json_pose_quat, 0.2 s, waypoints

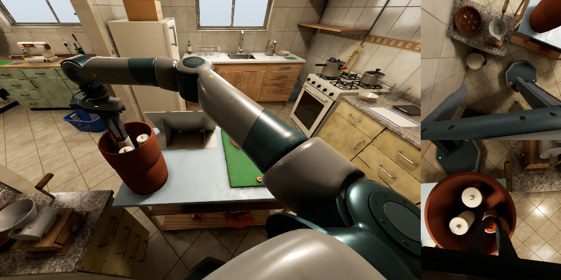R 703 58 295, 0 0 -100, 64 77 0, 26. L 366 484 500, 0 0 -100, 0 -100 0, 128. Base. Head -31 43. Camera 126 -39 688, 63 -38 -68, -51 -86 0
{"right": {"position": [0.703, 0.058, 0.295], "rotation": [0.001, 0.340, 0.940, 0.001], "gripper": 0.026}, "left": {"position": [0.366, 0.484, 0.500], "rotation": [0.001, 1.000, 0.001, -0.001], "gripper": 0.128}, "base": [0.000, 0.000, 0.000], "head": [-0.538, 0.752]}

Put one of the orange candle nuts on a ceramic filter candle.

{"right": {"position": [0.702, 0.057, 0.293], "rotation": [-0.003, 0.621, 0.784, 0.001], "gripper": 0.000}}
